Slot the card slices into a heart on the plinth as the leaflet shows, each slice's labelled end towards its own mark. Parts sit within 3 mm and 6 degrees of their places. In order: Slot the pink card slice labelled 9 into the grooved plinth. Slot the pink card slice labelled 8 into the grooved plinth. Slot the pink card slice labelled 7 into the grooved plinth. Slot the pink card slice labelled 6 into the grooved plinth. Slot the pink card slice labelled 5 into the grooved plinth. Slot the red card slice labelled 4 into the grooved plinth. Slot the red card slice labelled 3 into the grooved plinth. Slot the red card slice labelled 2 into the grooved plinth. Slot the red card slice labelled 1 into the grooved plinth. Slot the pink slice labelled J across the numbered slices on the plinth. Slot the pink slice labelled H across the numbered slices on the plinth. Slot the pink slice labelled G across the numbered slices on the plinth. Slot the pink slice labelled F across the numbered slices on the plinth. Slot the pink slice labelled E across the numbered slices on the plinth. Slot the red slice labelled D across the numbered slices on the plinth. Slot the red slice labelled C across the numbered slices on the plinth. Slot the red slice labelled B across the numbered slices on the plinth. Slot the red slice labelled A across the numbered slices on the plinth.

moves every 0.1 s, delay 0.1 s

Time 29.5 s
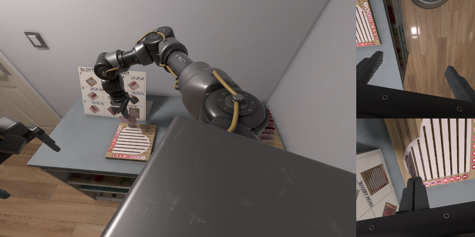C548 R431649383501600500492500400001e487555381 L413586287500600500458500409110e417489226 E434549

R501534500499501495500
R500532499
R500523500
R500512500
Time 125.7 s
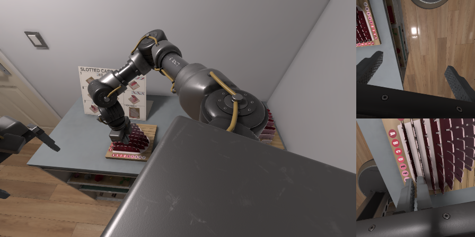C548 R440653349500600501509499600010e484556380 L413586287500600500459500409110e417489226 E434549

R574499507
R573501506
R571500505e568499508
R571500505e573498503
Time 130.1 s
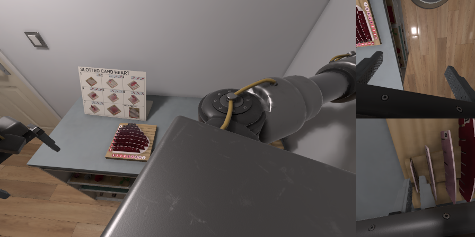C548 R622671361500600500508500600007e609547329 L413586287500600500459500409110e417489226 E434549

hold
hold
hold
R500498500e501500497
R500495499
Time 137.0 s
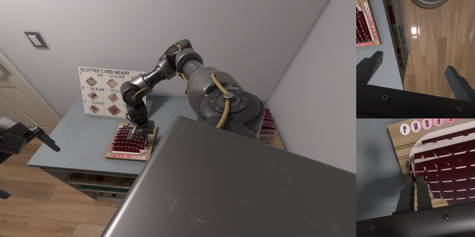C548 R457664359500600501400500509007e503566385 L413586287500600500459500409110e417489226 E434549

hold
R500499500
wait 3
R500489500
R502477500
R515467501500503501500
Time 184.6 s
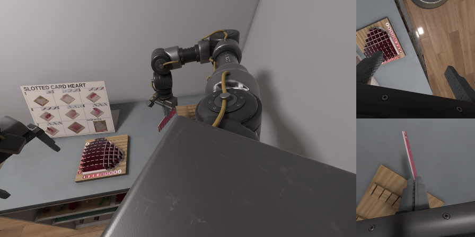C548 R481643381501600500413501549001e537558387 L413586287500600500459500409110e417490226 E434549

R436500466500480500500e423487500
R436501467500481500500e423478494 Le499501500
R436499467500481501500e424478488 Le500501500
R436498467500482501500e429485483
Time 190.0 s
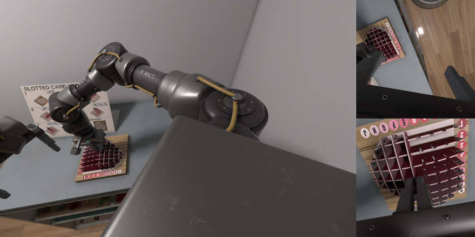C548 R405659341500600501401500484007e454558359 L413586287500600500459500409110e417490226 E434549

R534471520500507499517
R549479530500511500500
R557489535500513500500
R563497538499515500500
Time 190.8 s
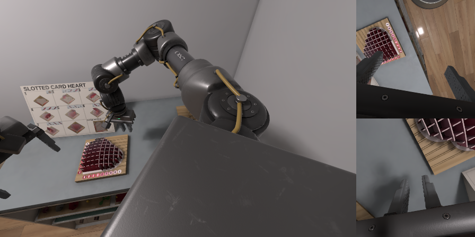C549 R440647362500600500401500514024e490551382 L413586287500600500458500409110e416490226 E434549

R562499536500520500500e567498513 Le500500499
R562500536500520500500
R561500536500520499500
R561500537500521499500
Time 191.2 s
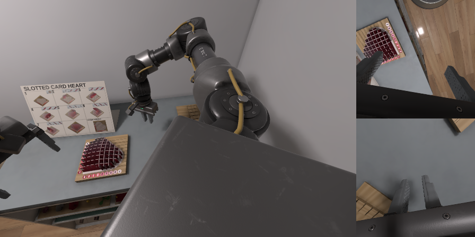C548 R464647377500600500408500540024e517550388 L413586287500600500459500409110e416490226 E434549

R561499537500521499500
R562500537500521500500
R560500536501521500500
R561500536501521500500
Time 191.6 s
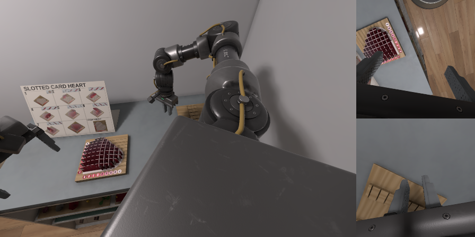C548 R488647392501600500423501564024e542552386 L413586287500600500459500409110e416490226 E434549

R561499536500521499500
R561499536500520499500
R561499537500519500500
R561500536501518500500
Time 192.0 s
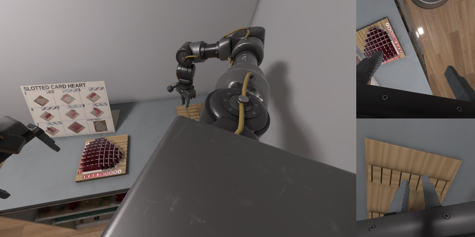C548 R512647406501600499445501583024e560554380 L413586287500600500459500409110e416490226 E434549

R562500537501517500500
R560499536501516499500
R560499537500515499500
R557499536500513499500
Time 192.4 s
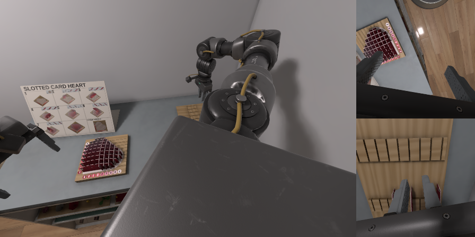C548 R536647420500600499466501594024e569554376 L413586287500600500459500409110e416490226 E434549

R553500533501511500500
R542500526501508500500
R531500519501505499500
R515499511
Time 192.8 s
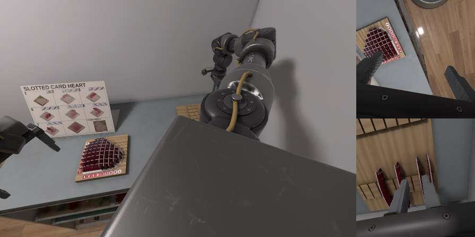C549 R558646433500600499481501598024e566554377 L413586287500600500459500409110e416490226 E434549

hold
R500500501
hold
hold
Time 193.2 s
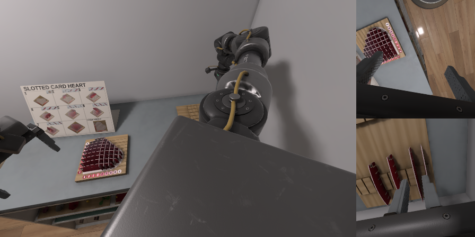C548 R562646436501600500483501599024e563554379 L413586287500600500459500409110e417490226 E434549

hold
R506502500
R514507500
R522516500
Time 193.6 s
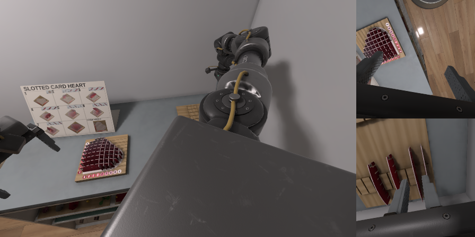C548 R562647436501600500483501599024e562554379 L413586287500600500459500409110e416490226 E434549

R525524500
R520532501
R511534501
R503530500
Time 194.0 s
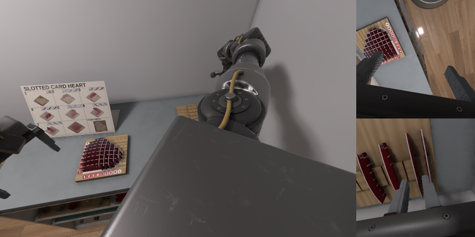C548 R571656436501600499483501599024e560556380 L413586287500600500459500409110e416490226 E434549

R501522499
R500512499
hold
hold
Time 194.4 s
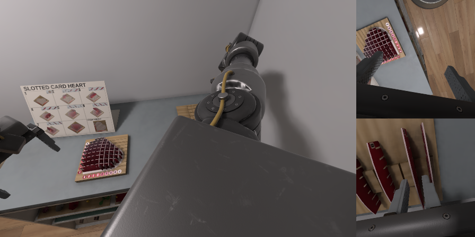C549 R572665436501600499483501599024e557559381 L413586287500600500458500409110e417490226 E434549

R500500500500500500476
hold
hold
hold
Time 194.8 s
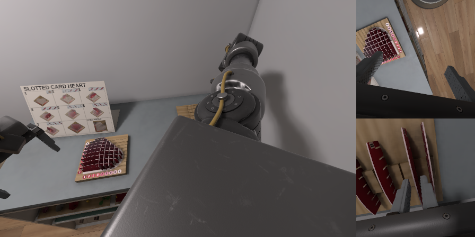C548 R572665436501600499483501598011e556560381 L413586287500600500459500409110e416490226 E434549

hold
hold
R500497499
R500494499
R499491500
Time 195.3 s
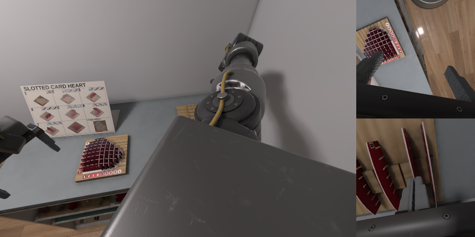C548 R572665436501600499483501598002e556559381 L413586287500600500459500409110e416490226 E434549

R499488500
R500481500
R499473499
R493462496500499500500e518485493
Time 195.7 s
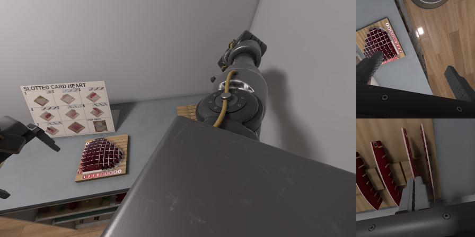C548 R572660436501600499483501598002e559557380 L413586287500600500459500409110e416490226 E434549

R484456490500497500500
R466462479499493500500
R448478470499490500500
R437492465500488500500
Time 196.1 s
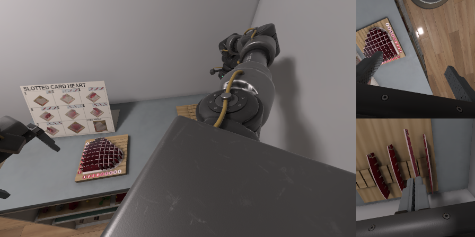C549 R566646433501600500479500598000e568551376 L413586287500600500459500409110e416490226 E434549

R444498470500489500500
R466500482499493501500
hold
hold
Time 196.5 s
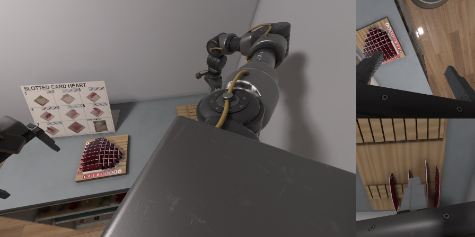C548 R546643422501600500465500594000e573549374 L413586287500600500459500409110e417490226 E434549

R502500501500500500524
R505502506501502498500
R508506513502505496500
R512509518502507494500
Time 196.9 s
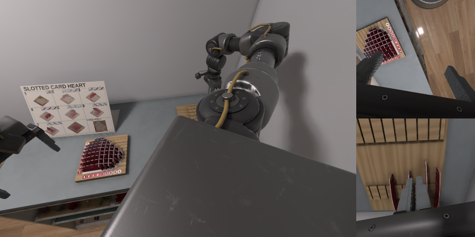C548 R546644423502600500466500594012e571549374 L413586287500600500458500409110e416490226 E434549

R514510521502508493500
R515510521502508493500
R512509517502506494500
R508505510501504496500
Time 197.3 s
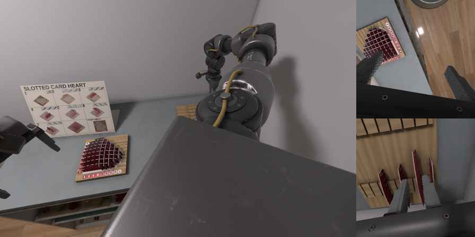C549 R552647430510599502476501597024e564551378 L413586287500600500459500409110e416490226 E434549

hold
hold
hold
hold
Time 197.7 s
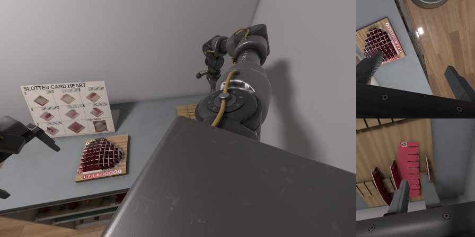C548 R554649433514599502479501598024e561553380 L413586287500600500459500409110e417490226 E434549

R499501500502514501539
R498503499504529502500
R497504498504537502500
R497504498504538502500
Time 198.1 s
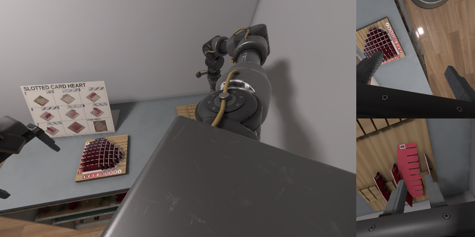C548 R553649433513599502497498600041e561553379 L413586287500600500459500409110e416490226 E434549

R497504498504538502500
R497504498504538502500
R497504498504538502500
R496504498504538501500
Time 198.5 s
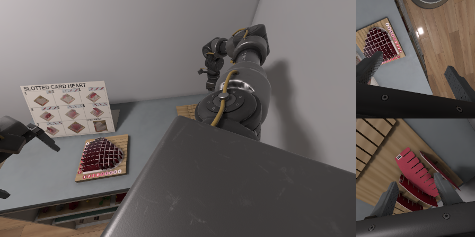C548 R552651432511599501547494588063e561553380 L413586287500600500458500409110e416490226 E434549

R497504498504537501500
R497504498503537502500
R497504498503538502500
R497505498503538502500
